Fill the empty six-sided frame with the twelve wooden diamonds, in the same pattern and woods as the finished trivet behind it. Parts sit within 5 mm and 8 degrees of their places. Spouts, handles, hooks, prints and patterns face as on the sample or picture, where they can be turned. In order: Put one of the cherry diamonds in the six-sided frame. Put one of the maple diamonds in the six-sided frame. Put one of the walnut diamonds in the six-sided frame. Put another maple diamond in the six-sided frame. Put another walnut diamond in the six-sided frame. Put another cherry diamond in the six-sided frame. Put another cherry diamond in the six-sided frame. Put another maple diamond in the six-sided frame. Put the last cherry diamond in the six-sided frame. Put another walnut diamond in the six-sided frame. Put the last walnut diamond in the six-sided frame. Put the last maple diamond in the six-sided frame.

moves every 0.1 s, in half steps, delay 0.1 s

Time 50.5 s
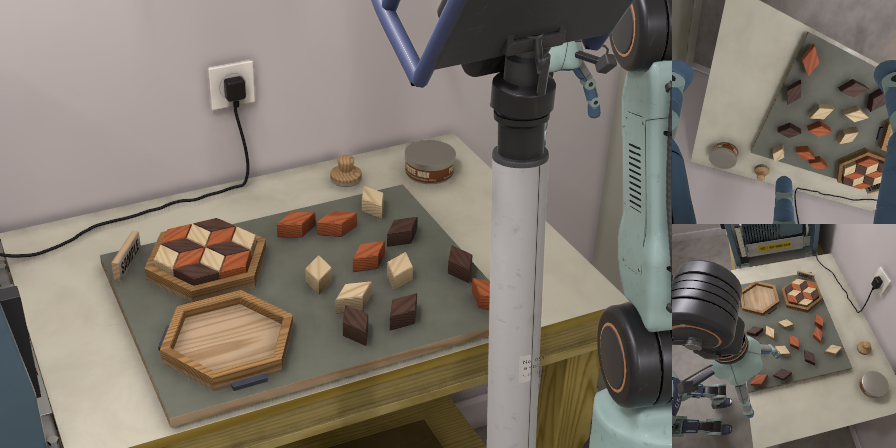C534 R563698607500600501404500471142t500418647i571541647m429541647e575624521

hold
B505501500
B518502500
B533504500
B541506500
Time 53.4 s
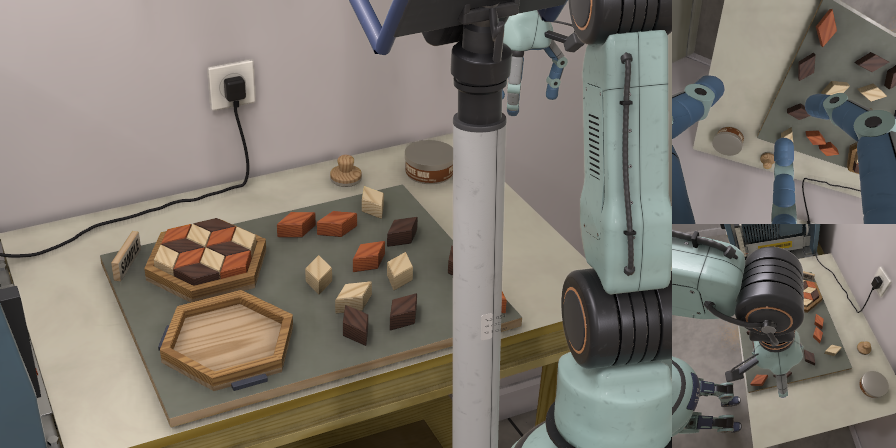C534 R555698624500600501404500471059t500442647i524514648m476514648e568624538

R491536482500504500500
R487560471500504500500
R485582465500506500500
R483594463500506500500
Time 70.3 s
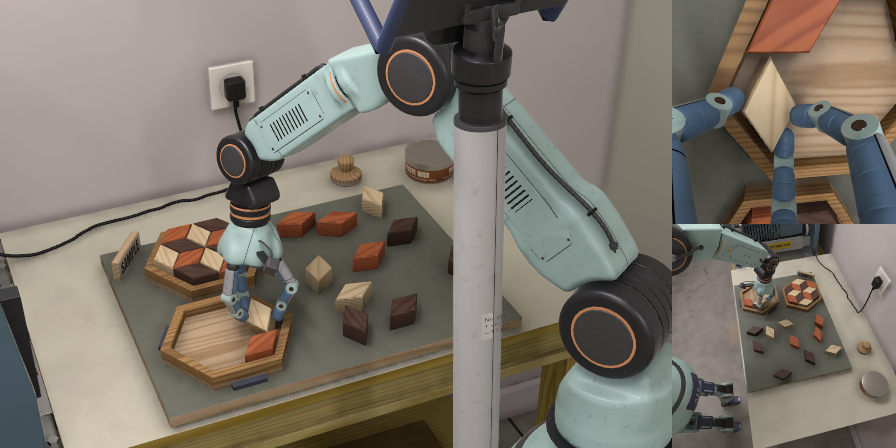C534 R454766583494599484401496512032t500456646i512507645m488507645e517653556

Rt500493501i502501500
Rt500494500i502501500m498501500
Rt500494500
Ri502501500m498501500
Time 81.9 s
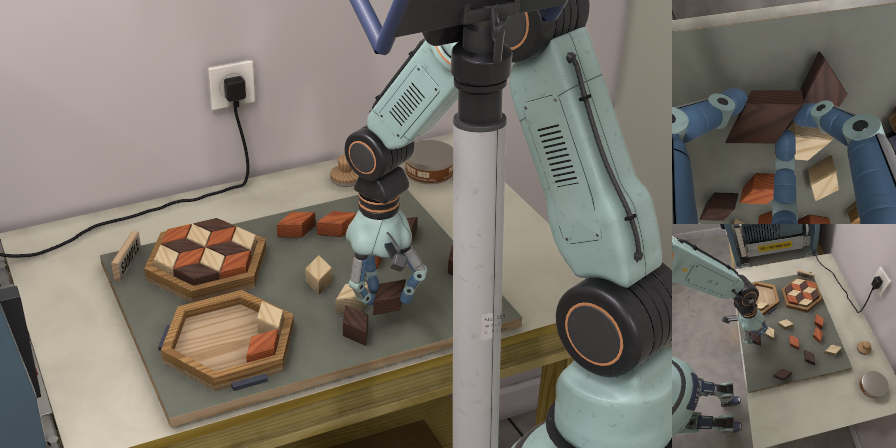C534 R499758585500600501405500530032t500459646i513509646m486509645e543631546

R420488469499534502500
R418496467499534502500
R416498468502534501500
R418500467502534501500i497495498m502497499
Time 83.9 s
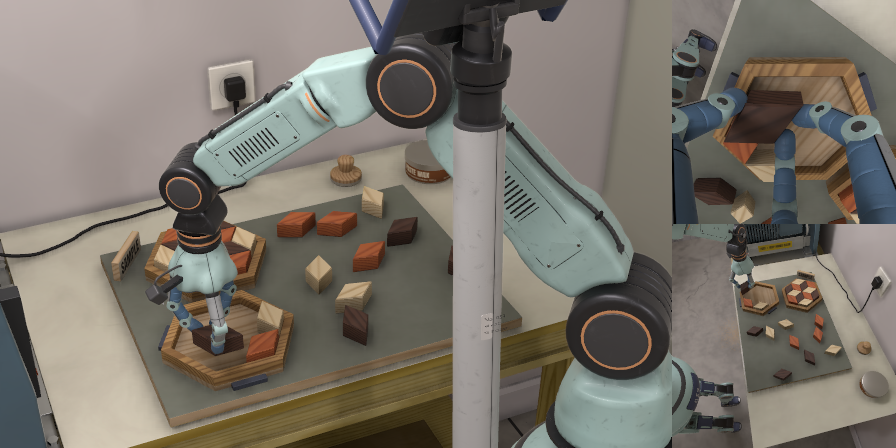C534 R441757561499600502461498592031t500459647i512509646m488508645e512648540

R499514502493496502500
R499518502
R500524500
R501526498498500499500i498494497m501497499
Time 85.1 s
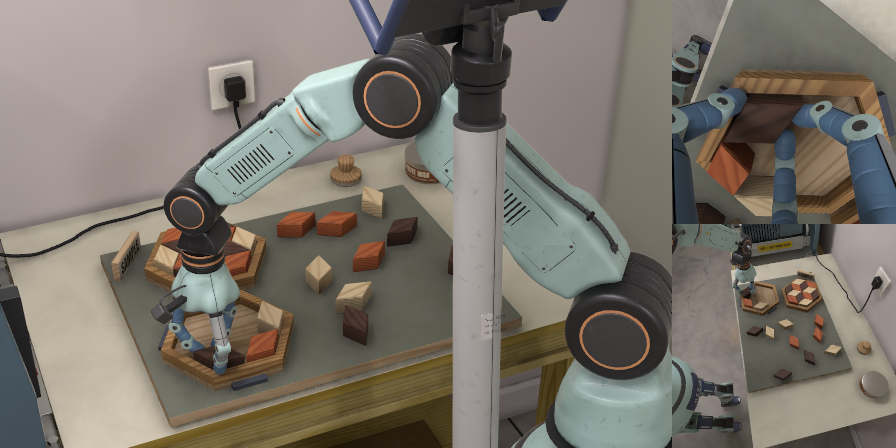C534 R441767562498600497458502591031t500459647i513508646m488508645e509653543

Rt500494501i502501500m498501500
hold
Rt500494501
Rt500494500i502501500m498501500
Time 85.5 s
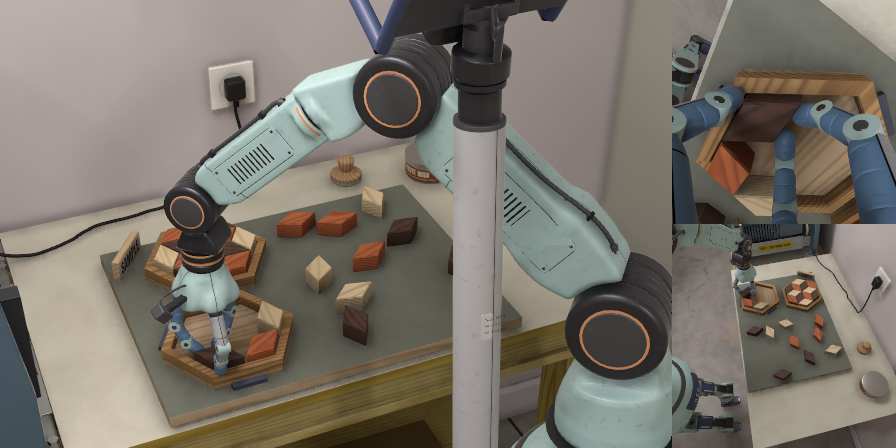C534 R441767562498600497458502591037t500454647i514509646m486509645e509653543

Rt500495500
Rt500496500i502501500m498501500
Rt500496499i502501500m497501501
Rt500496499i503501500m496501501
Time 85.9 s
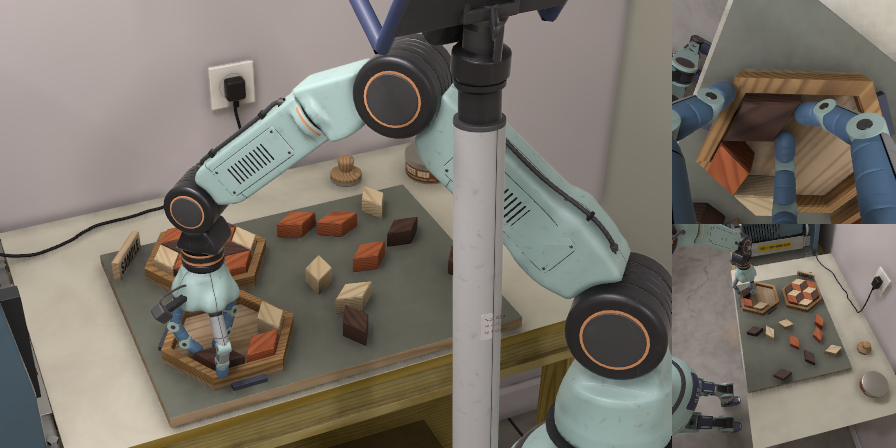C534 R441767562498600497458502591043t500449648i516510646m485510645e509653543

Ri503501500m496501501
Rt500498500i503501501m496502501
Ri503502501
hold
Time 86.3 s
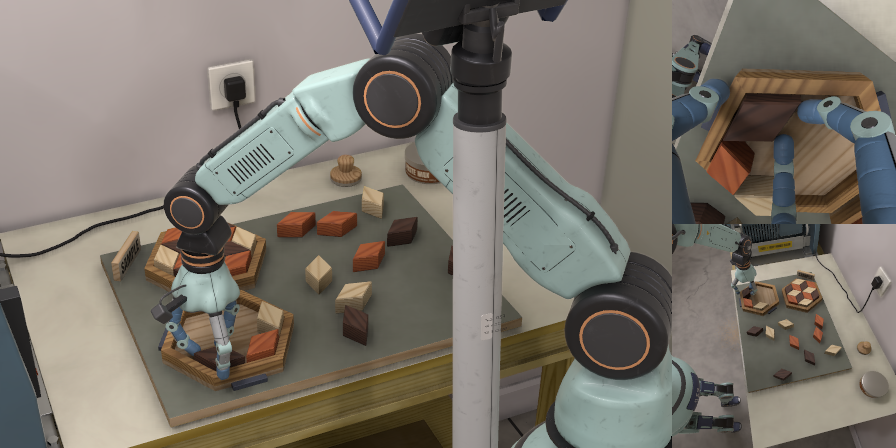C534 R441767562498600497458502591051t500444647i519511646m480511646e509653543

hold
R500492500
R502482501i501500500
R511470509500502500500
R526464519500504500500
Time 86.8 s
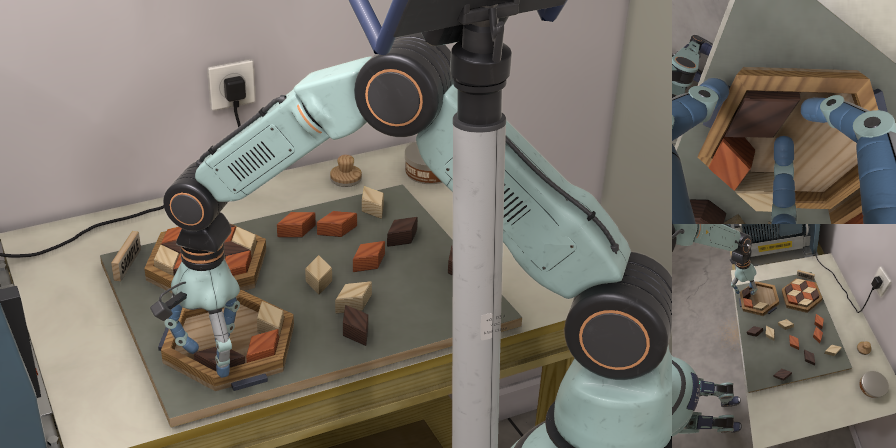C534 R441764562498600497459502591054t500444647i521512647m479512646e511651543

R546472535501508498500
R565486550501510498500
R574496558501510498500
R577498560501510498500
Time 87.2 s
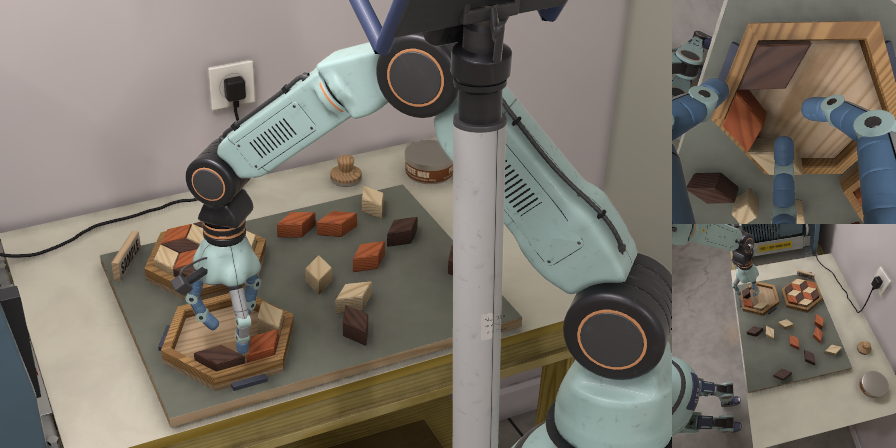C534 R453759571498600498464501593054t500444647i521512647m479512646e520644546

R579500559501510498500
R579500559501510498500
R579500561501510498500
R579500561501512498500
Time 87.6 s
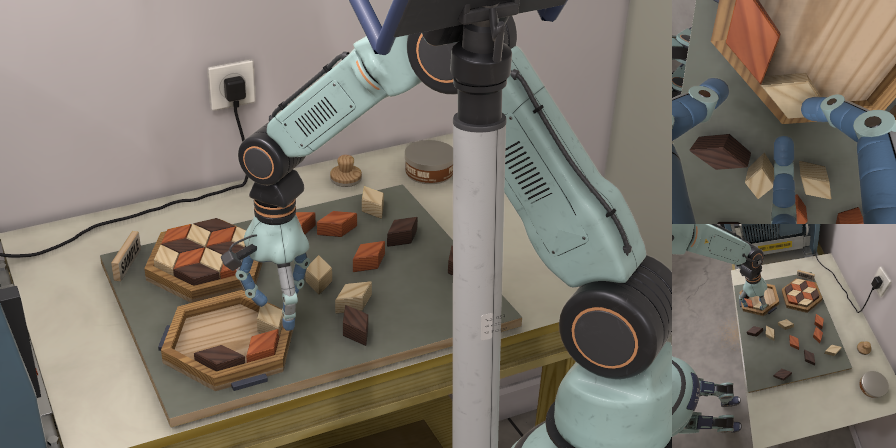C534 R470759584498600498471501596054t500444647i521512647m479512646e529640550

R576502559501512498500
R576506559501510498500
R570512554501508498500
R563518549503510497500
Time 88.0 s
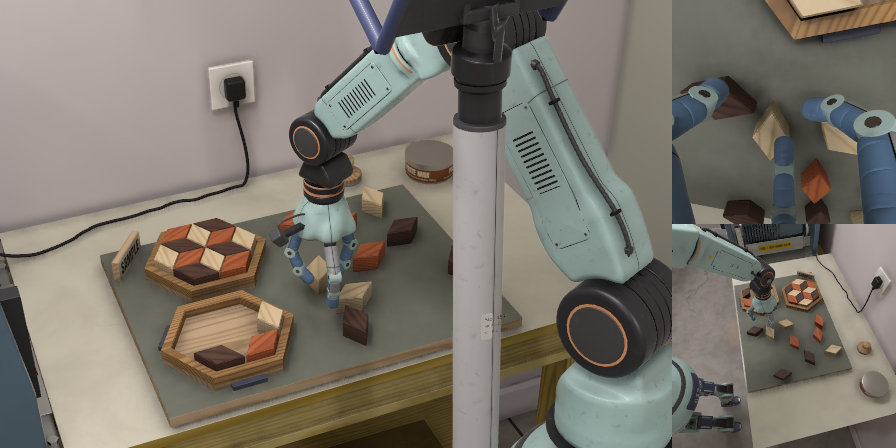C534 R487760597499600499479501598054t500444647i521512647m479512646e536639555

R543514532
R522508518501504498500
R508504506
hold
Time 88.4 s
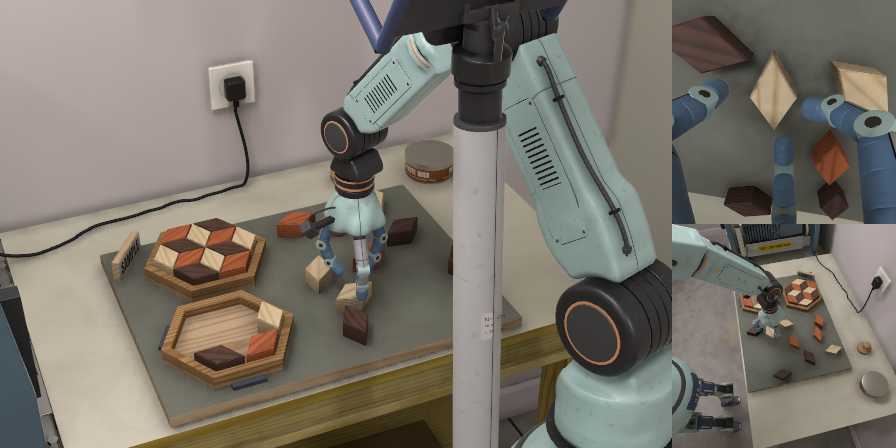C534 R495763603500600500483500599054t500444647i521512647m479512646e538640558

hold
hold
R499512502t500512500i496498500m504498500
R499522502500502503500
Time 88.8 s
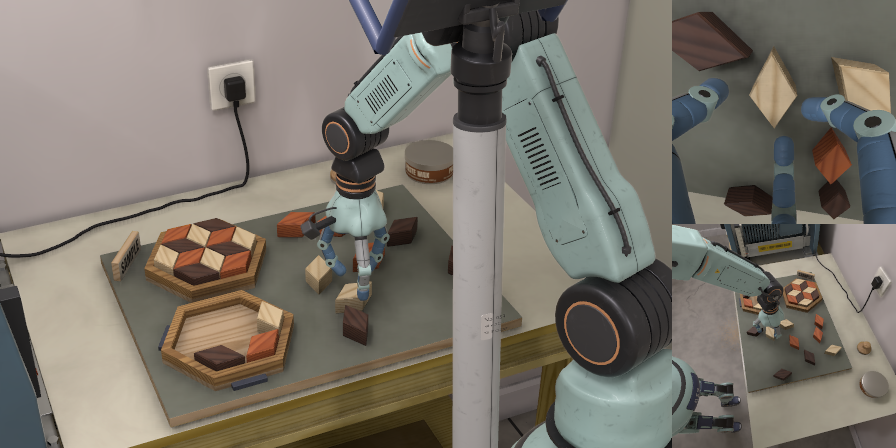C534 R495764603500600500484500599051t500447647i521512647m480512646e538640558

R499528502t500512500i496498500m504498500
R499528502500500500500t500512500i496498500m503498500
R500520500t500513500
R500512500t500501499i499499499
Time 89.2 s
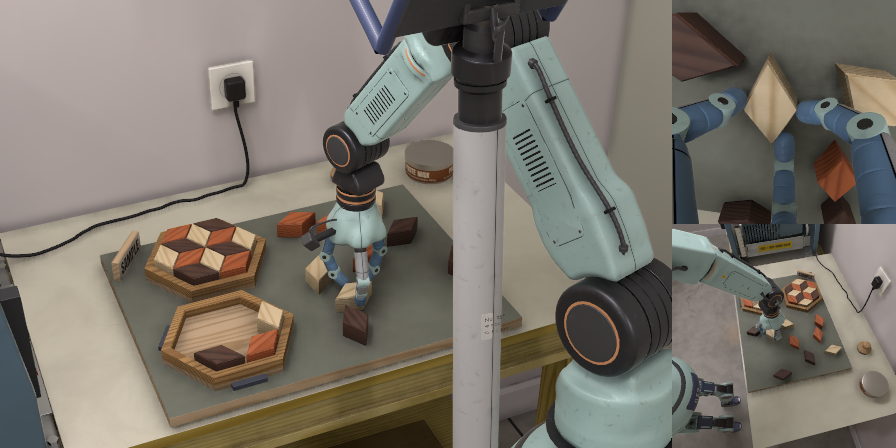C534 R495769604499600500484500599036t500461647i516511647m484511647e536643561

Rt500503498i495495497m505496497
Rt500504498i494494496m507494496
Rt500506499i495495497m506495497
Ri497496498m504496498
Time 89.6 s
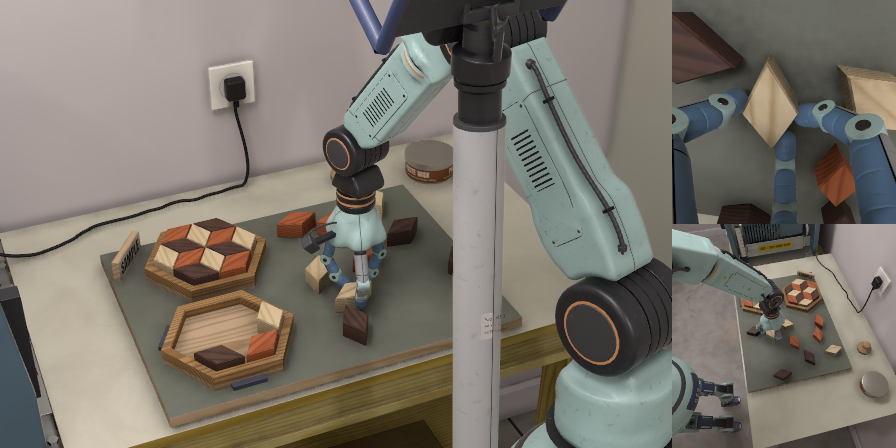C534 R495770604499600500484500599032t500460646i513509645m487509645e536643561

Ri498496499m502496499
R500500500m502495499
R500494500
R498484499
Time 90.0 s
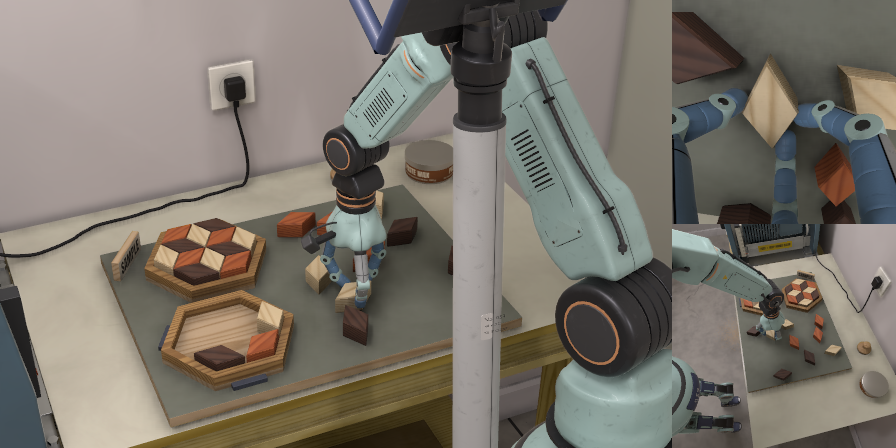C534 R495769604499600500484500599033t500460647i514509645m487509646e536643561

R491464495500494500500
R481446492500486500500
R464442484502476501500
R448448476502468501500
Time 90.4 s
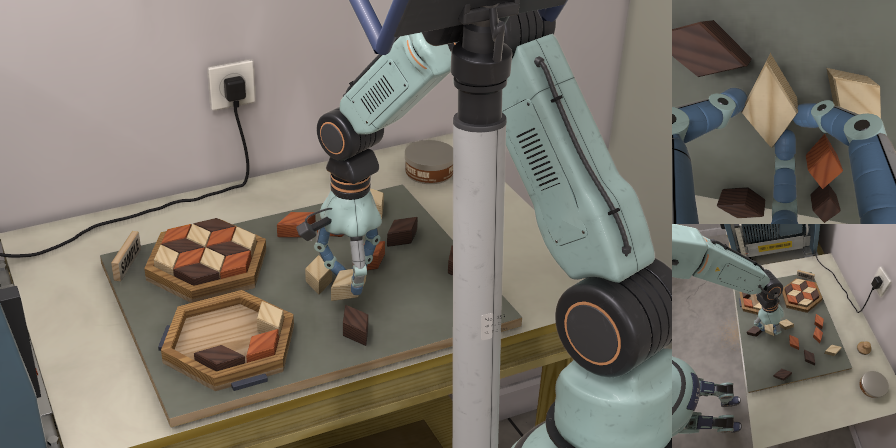C534 R492761602499600500477500597032t500459647i513509645m487509646e537640557

R438466468500466500500i499495499m501495498
R434486467500466500500
R434498467500464500500
R433500469500464500500
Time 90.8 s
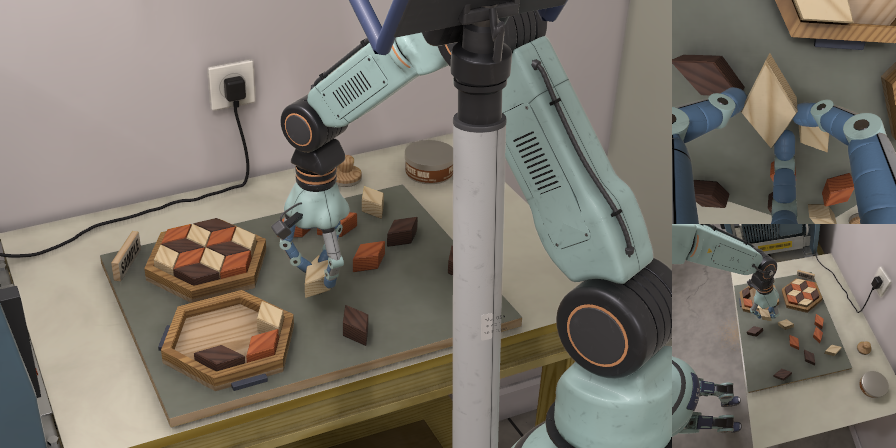C534 R478755595499600501453499588033t500459647i514508646m487508645e534639553

R434500467499466502500
R434500467499466502500
R434502467500466503500
R434500467500466503500
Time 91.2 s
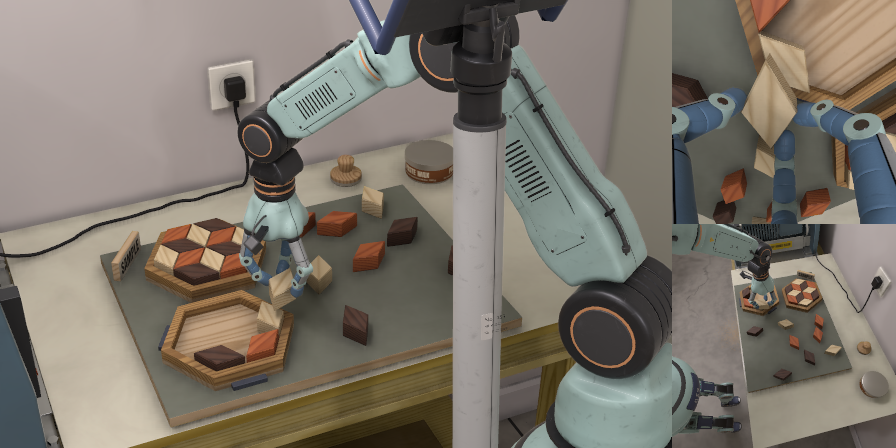C534 R463755588499600500431499572033t500459647i514508646m487508645e526642551

R434500467500464500500
R436500468500466500500
R434500470500466503500
R434500467500466503500
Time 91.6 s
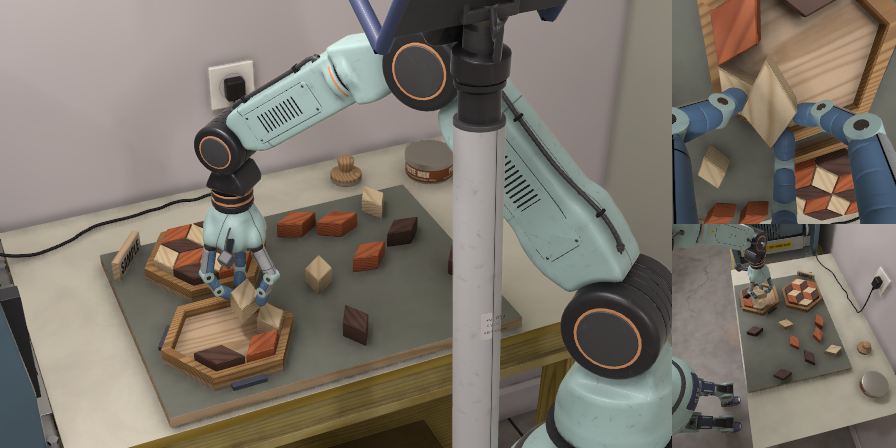C534 R449755581498600500414498552033t500459647i514508646m487508645e518647549

R434502467499466502500
R436504468499464502500
R440508472500466503500i500496499m500495499
R447510473500468503500
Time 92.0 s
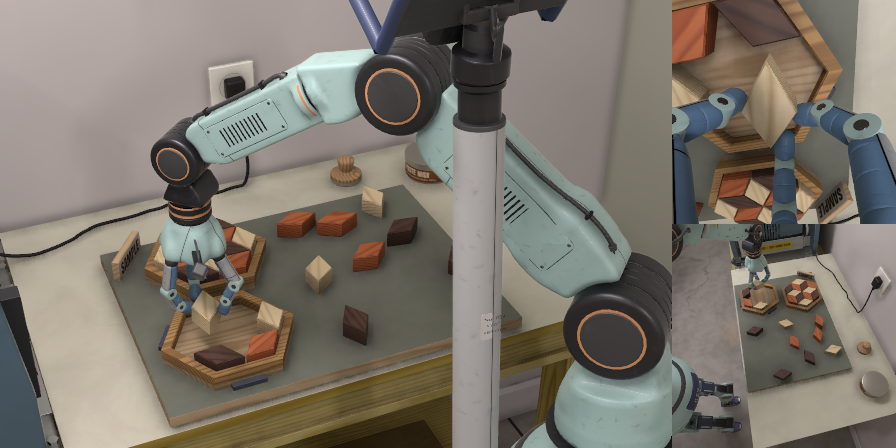C534 R434756574497600500404498527033t500459647i514508646m486508645e510654546

R464508481500478500500
R482504491500486500500
R493502499
hold
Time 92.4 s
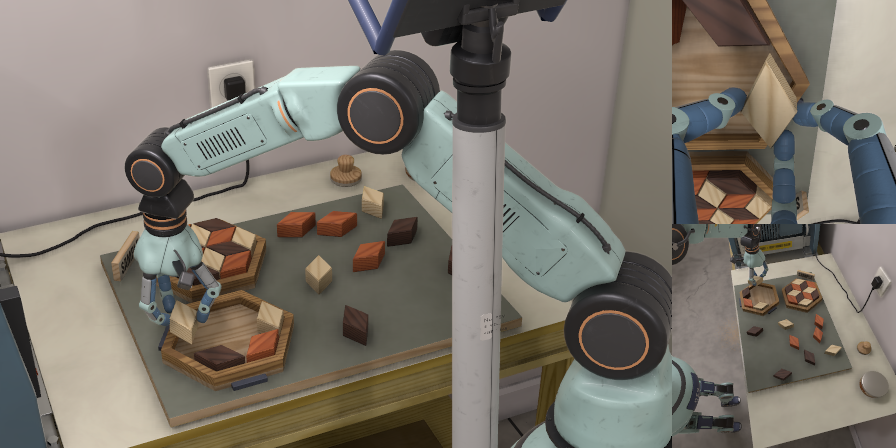C534 R428757570497600499401497512033t500459647i514508646m486508645e504659544

R500500500
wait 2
R500504500499500494500
R498508499499502489500
R497514500
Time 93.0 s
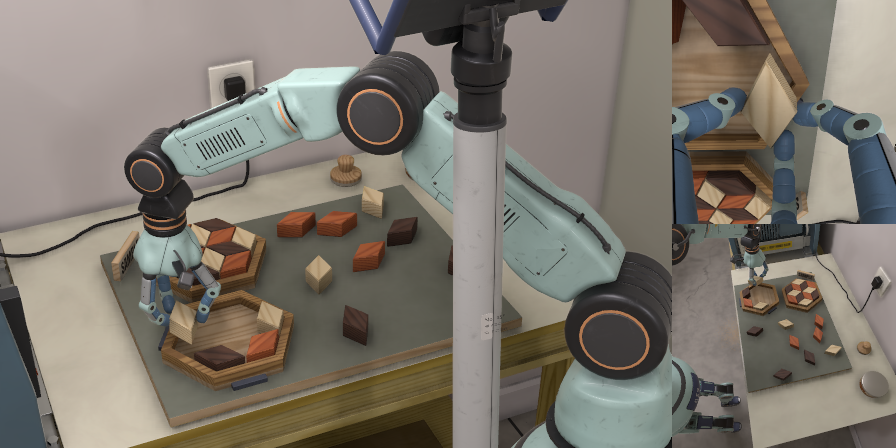C534 R428758570500600499401500512033t500459647i514508645m486508645e502661545

R497518500500500497500
R500522500
R500524500
R500524500
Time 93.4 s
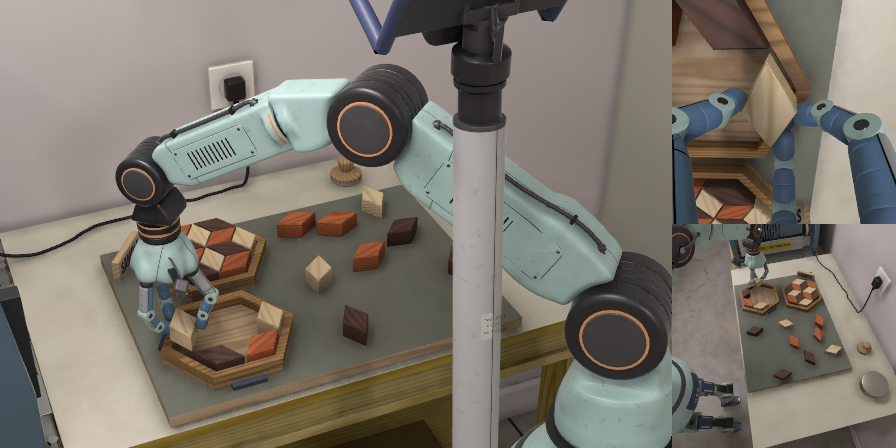C534 R427761570502600499401503512033t500459647i514508645m486508645e501664545

R500522500
R502516501
R500512500
R500506500
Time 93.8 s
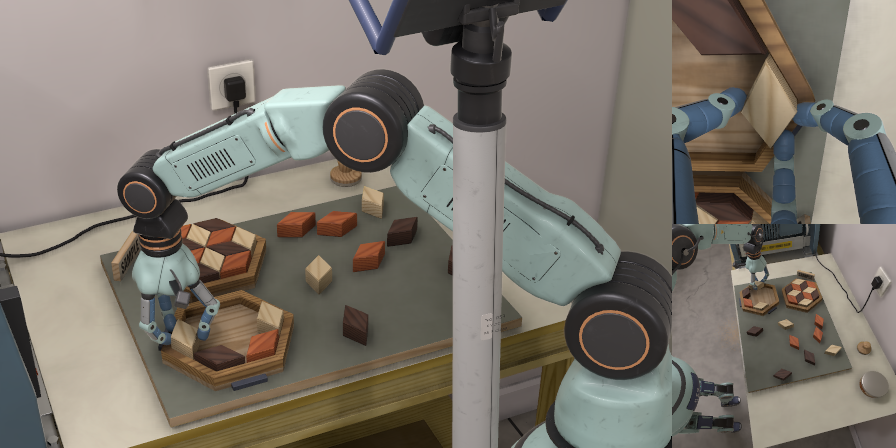C534 R427766570502600499401503512033t500459647i514508645m486508645e500666545

R500502500
hold
hold
Rt500494501i502501500m498501500
hold
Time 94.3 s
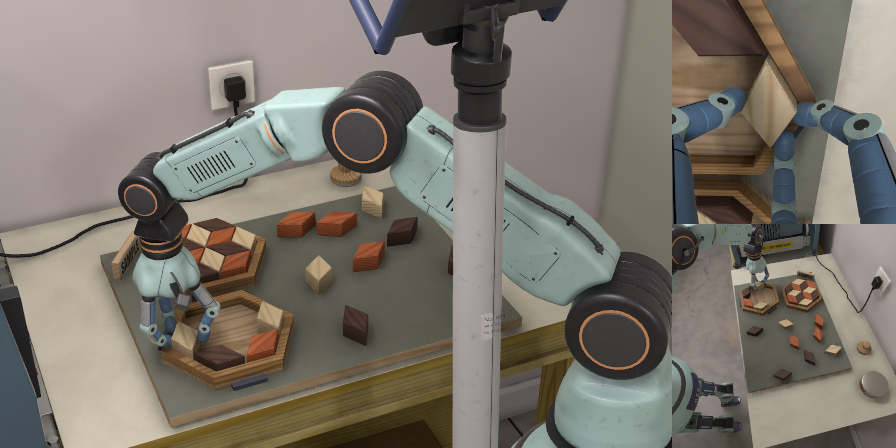C534 R427767570502600499401502512034t500457647i514508645m486508645e500666546

Rt500494501
Rt500494500i502501500m498501500
Rm498501500
Rt500496499i502501500m497502500
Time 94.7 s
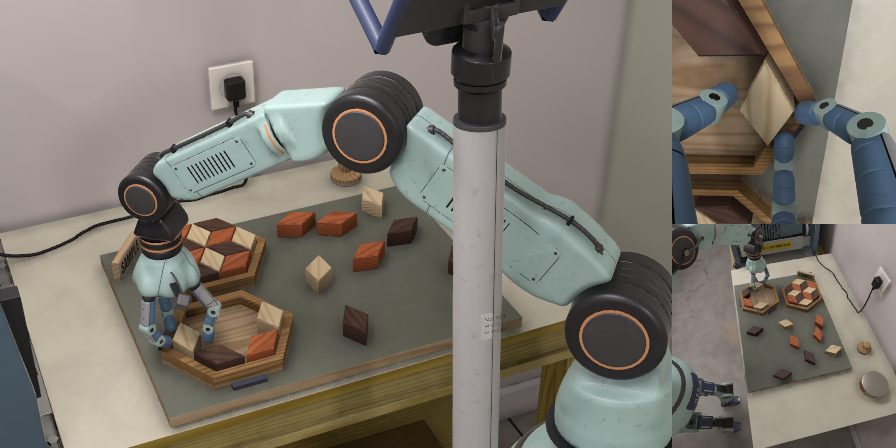C534 R427767570502600499401502512043t500450648i516509645m484509645e500666546

Rt500496499i503502501m497502501
Rt500496499i503502501m496502501
Rt500497499i503502501m497502501
Rt500498500i503501501
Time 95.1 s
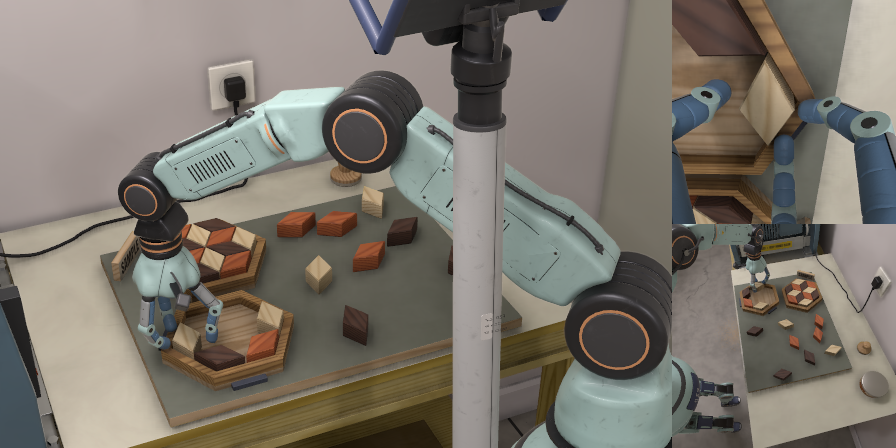C534 R427767570502600499401502512050t500445647i519511646m480511646e500666546

hold
Ri501501500
Ri502501500
R500498500i502502500
R500492500i501501500
R503482503
R516470513i499499500
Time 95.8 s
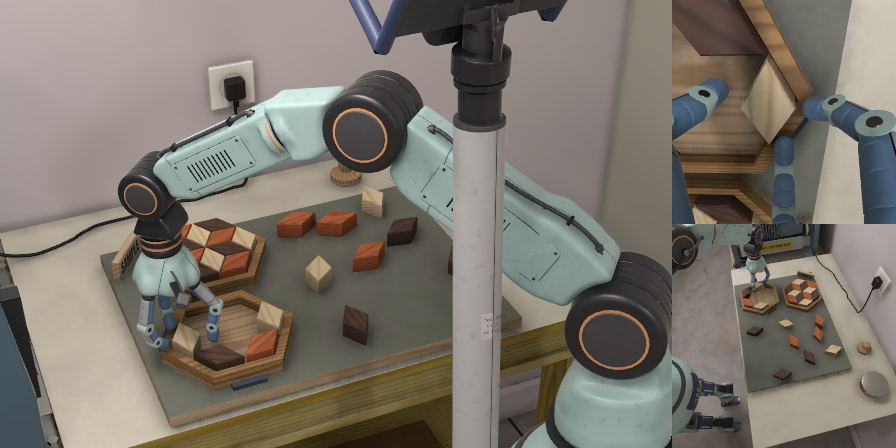C534 R427765570502600499401502512055t500444647i522513647m479512646e500665545

R530464527500502500500
R550476546500504500500
R569490561500504500500
R580496570500506500500
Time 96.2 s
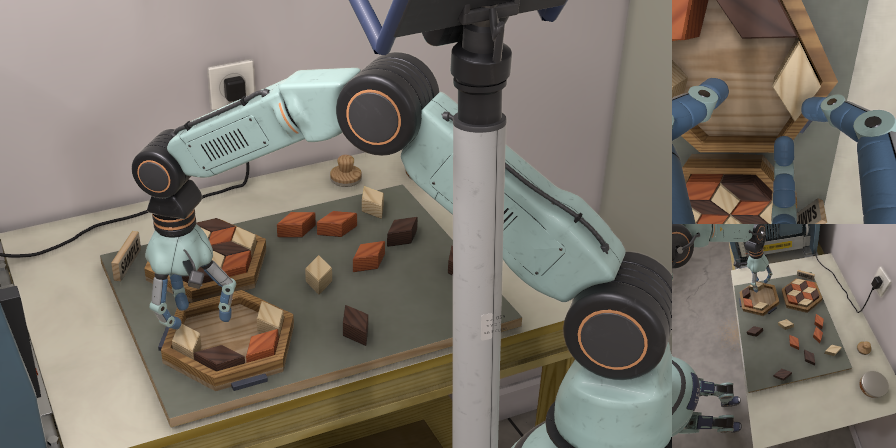C534 R436760578502600499401502514054t500444647i521512647m479512646e508658549

R583498572
R581500571500504500500
R580500573500504500500
R582500574501506498500
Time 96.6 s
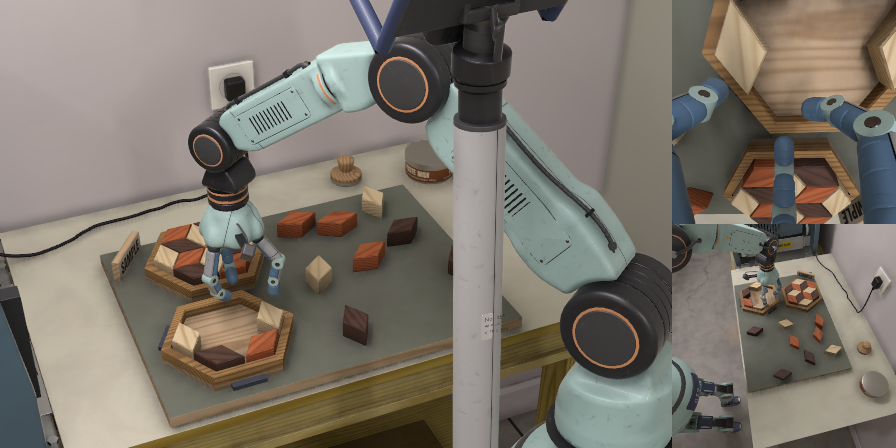C534 R454759594501600499402501518054t500444647i521512647m479512646e518652556

R580500573501506498500
R581500571500504500500
R581500571502504501500
R580500573503504500500
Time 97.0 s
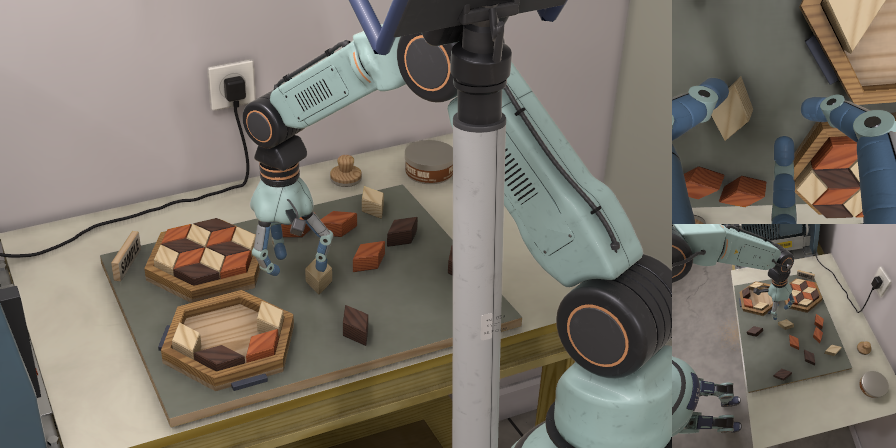C534 R472760610501600499402501521054t500444647i521512647m479512646e527650563

R580500573501504498500
R581500571500506500500
R581500571
R582502574500504500500
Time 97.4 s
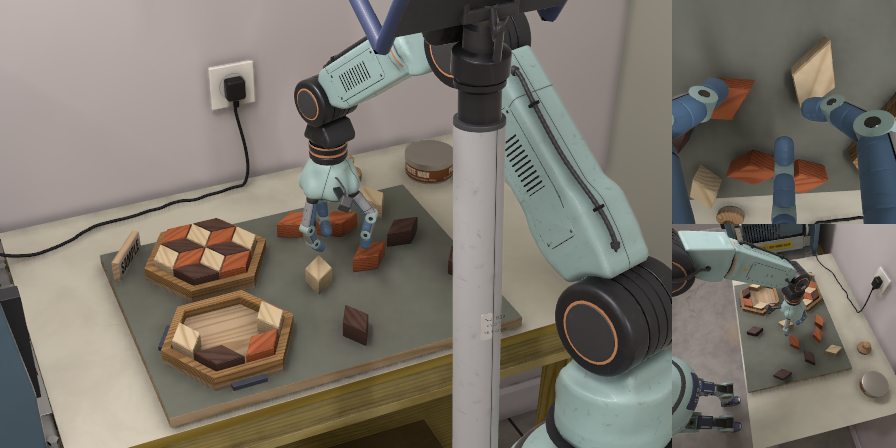C534 R490759626500600499403500525054t500444647i521512647m479512646e536650569

R579506571501506498500
R572512566503506500500
R563516556
R542514537500502500500
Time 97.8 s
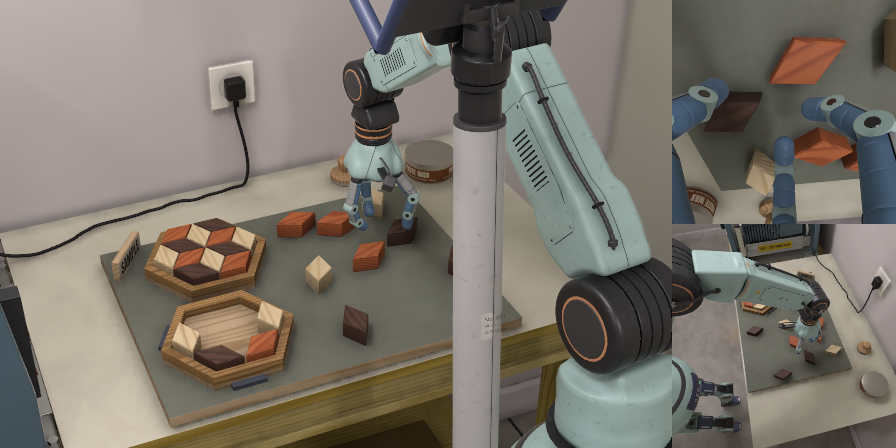C534 R505761639500600499404500528054t500444647i521512647m479512646e541652575

R520508519
R508504506
hold
R500500500
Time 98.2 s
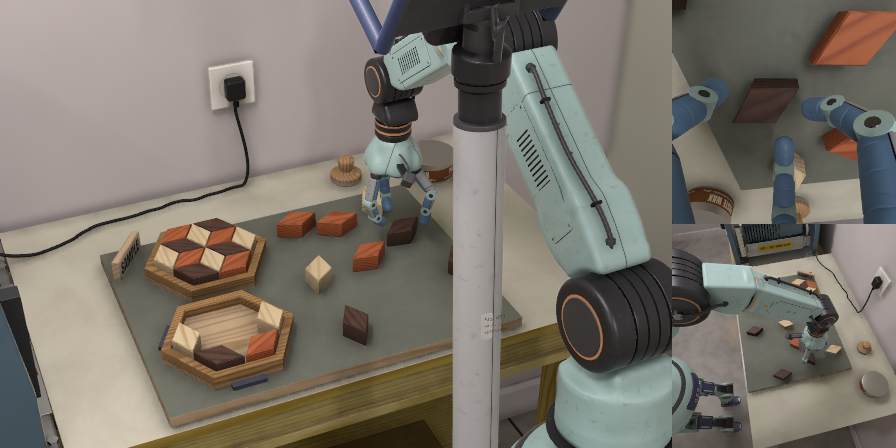C534 R511763645500600499404500529054t500444647i521512647m479512646e543655578

hold
R499502502t500508500i496498500m504498500
R499512502502502501500t500513500
R500522500503502500500t500512500i496498500m504498500
R500528500t500512500i496498500m503498500
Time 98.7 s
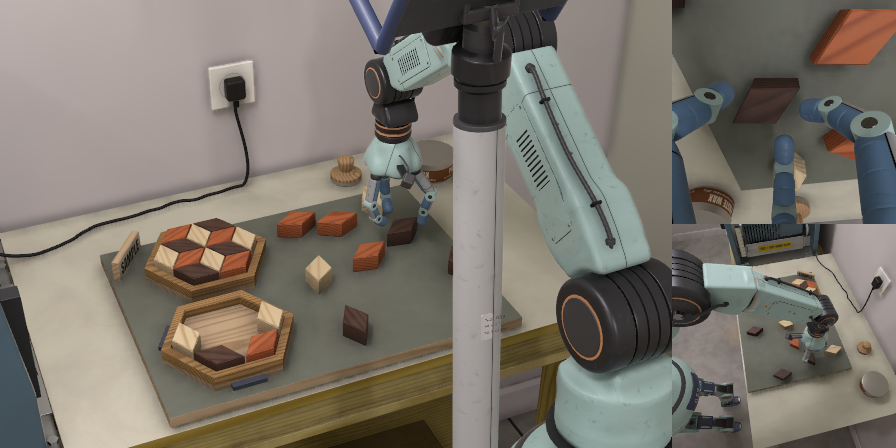C534 R511764645500600500404500529045t500451647i519511647m481511646e543655578

R500528500t500512500
R500520500t500513500
R500512500t500503499i497497498m503498499
Rt500504498i494494496m506494497
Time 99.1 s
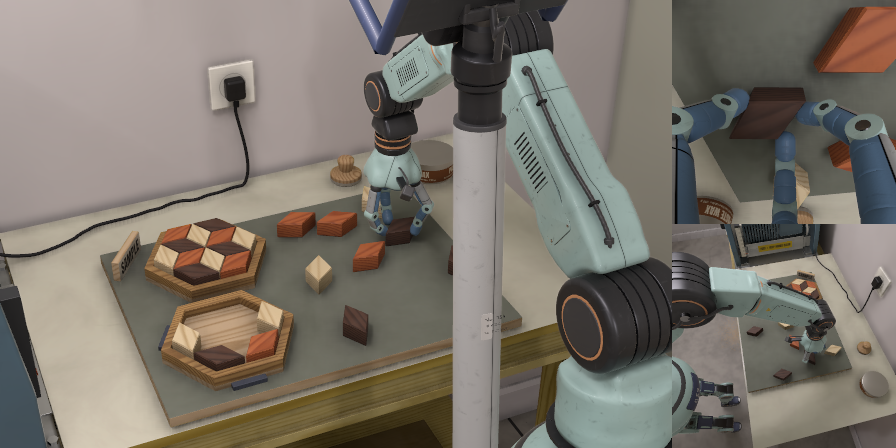C534 R511769645501600501405500530035t500462648i515511647m484511647e542658580

hold
R500504500t500506498
Rt500506499i497495499m503496498
hold
hold
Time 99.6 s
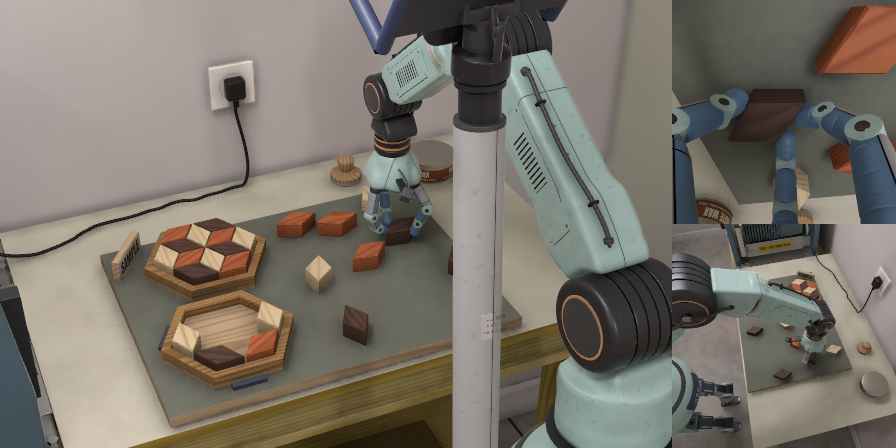C534 R511770645501600501405500530032t500460647i513510646m487510646e542658580

R498496499i498495498m502495498
R495484496500502500500
R483462486502510501500
R466444472500518503500i496496498m504497498
R444442455499522502500
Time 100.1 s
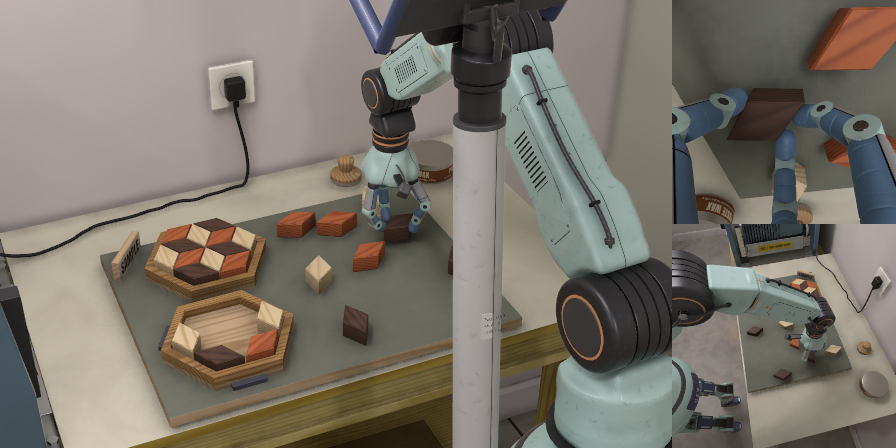C534 R508764643500600501406499535032t500460647i513509645m487509645e542653576

R429452445500526500500
R421470439500528500500
R421488439500530500500
R421498441500528500500
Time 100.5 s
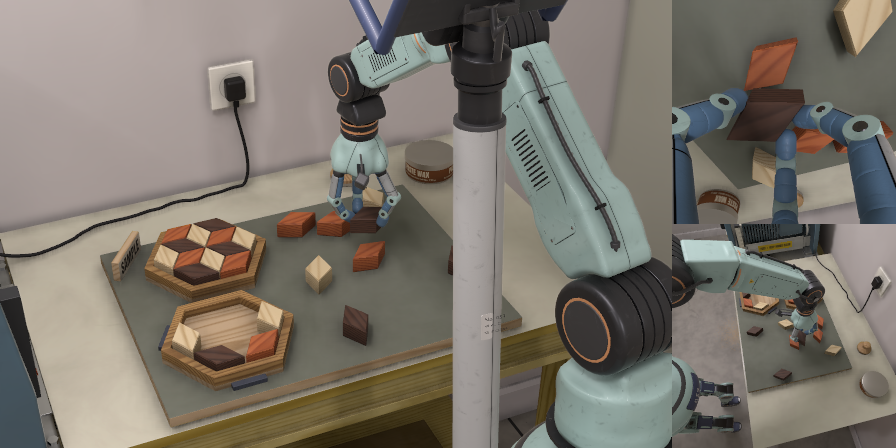C534 R493755630500600501415499553031t500460647i512509645m488509645e536649568

R420498440499528502500
R421500439500528503500
R421500439502528501500
R421500439500528500500i497495498m502496499
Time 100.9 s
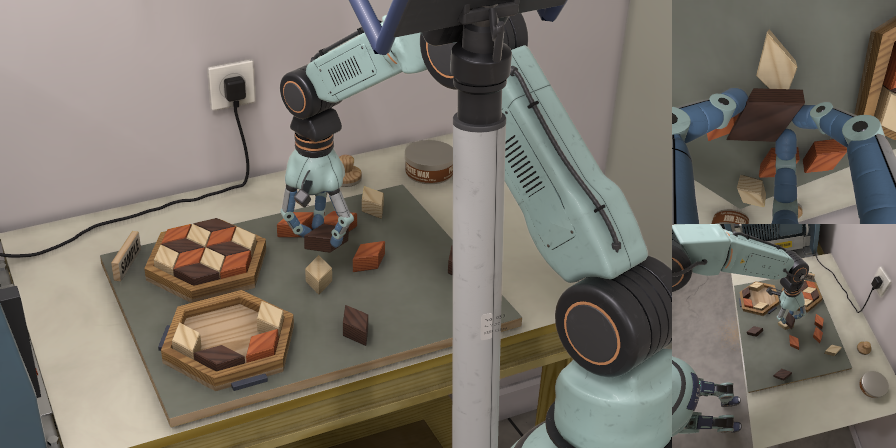C534 R477755619499600502427498568031t500460647i512509645m488509645e530649564

R419500437500530500500
R421502439500530503500
R421504441500528503500
R429508445500528500500
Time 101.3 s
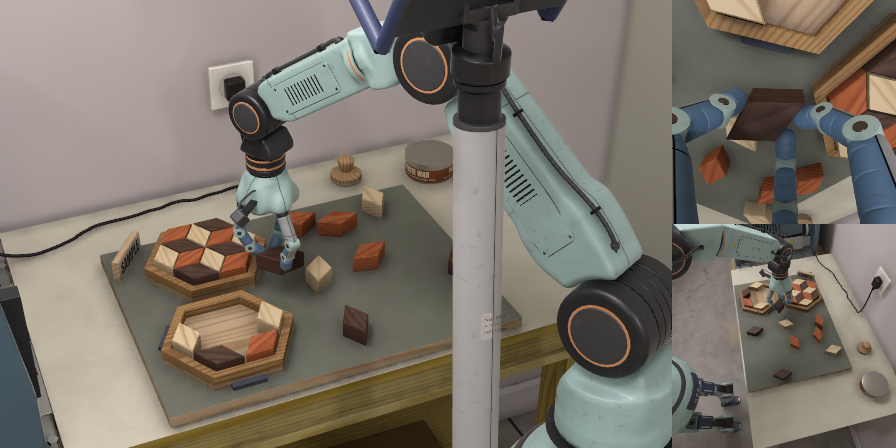C534 R459755605499600502443498582031t500460647i512509645m488509645e521651558

R438510452500526500500
R458508466502518501500
R478504482500510503500
R494502495
